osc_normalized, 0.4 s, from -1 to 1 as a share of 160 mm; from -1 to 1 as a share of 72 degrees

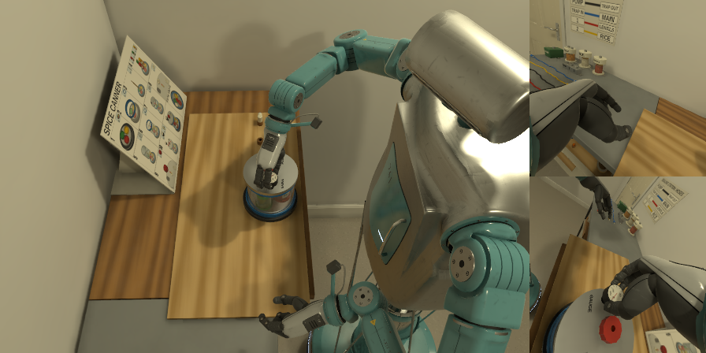R 371 -183 179, 0 0 -100, 51 86 0, 31, tips 15 24 124, 24 69 125, 5 70 125. L 376 162 150, 62 -53 -57, -64 -76 0, 20, tips 15 -23 124, 15 -71 125, 7 -43 74. Base. Camera 385 593 1180, 0 -62 -79, -100 1 -1

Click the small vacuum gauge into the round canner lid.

[0.001, 0.002, -0.066, 0.000, 0.000, 0.000, 0.66, 0.000, 0.000, 0.000, 0.000, 0.000, 0.000, 0.000, 0.000, 0.000, 0.000, 0.000, 0.000, 0.000, 0.000, 0.000, 0.59, 0.000, 0.000, 0.000, 0.000, 0.000, 0.000, 0.000, 0.000, 0.000, 0.000, 0.000, 0.000]
